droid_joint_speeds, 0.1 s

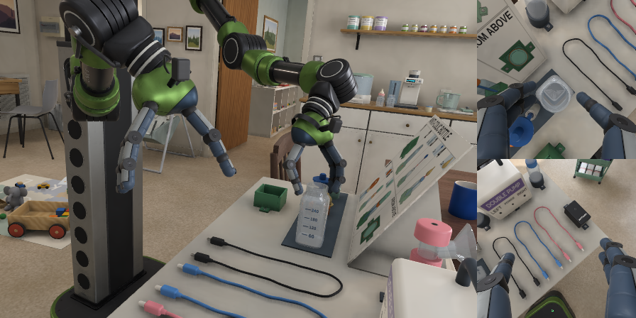R joints 39 14 109 45 -97 86, 549 -493 218, 43 -25 -87, -50 -87 0, 126, tips 0 -75 146, 12 74 147, -12 74 147. L joints -27 47 41 45 -84 61, 664 -181 130, 27 -27 -93, -70 -71 0, 61, tips 0 40 145, 12 -38 146, -12 -38 146. Torso joints 657. Camera 805 -854 369, -41 87 -28, 89 45 7

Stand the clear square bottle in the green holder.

[0.00, 0.00, 0.00, 0.00, 0.00, 0.00, 0.00, 0.000, 0.000, 0.000, 0.000, 0.000, 0.000, 0.000, 0.000, 0.000, 0.00, 0.01, -0.01, 0.00, 0.00, 0.00, 0.56, 0.000, -0.026, 0.000, 0.000, 0.027, 0.000, 0.000, 0.027, 0.000, 0.000]
